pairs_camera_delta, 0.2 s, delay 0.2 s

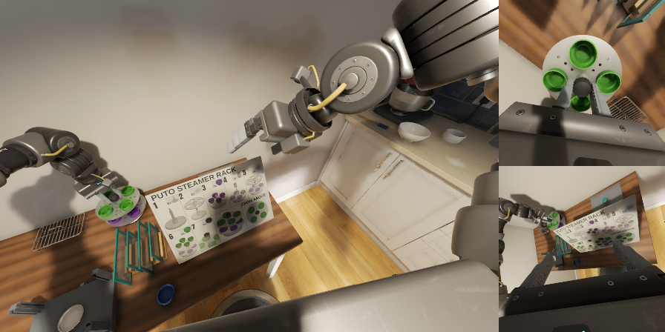R 16 -39 358, -56 31 77, 80 -2 60, 110. L -554 125 676, 0 68 74, -56 61 -56, 31. Base. Camera 1537, 0 -68 -73

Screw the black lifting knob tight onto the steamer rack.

L: position x=+1 y=+0 z=+0 rotation rx=+0.0 ry=+11.8 rz=+12.7 grip=-10 | base forward=+0 left=+0 turn_left=+0.0
